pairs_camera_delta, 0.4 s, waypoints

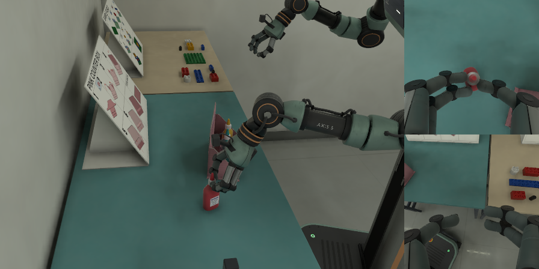R 203 -309 1437, -62 75 25, -30 -51 81, 36, tips 0 -27 129, 12 26 131, -12 26 130. L 29 125 930, -52 77 37, -21 -53 82, 9, tips 0 16 129, 12 -14 130, -12 -6 129. Base. Camera 1525, 3 -85 -53

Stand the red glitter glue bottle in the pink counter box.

R: position x=+0 y=+0 z=+0 grip=+1 thumb thumb_x=+0 thumb_y=+0 thumb_z=+0 index index_x=+0 index_y=+0 index_z=+0 middle middle_x=+0 middle_y=-1 middle_z=+0 | L: position x=+2 y=-16 z=-8 grip=-9 thumb thumb_x=+0 thumb_y=-5 thumb_z=-2 index index_x=+0 index_y=+5 index_z=-2 middle middle_x=+0 middle_y=+2 middle_z=-1
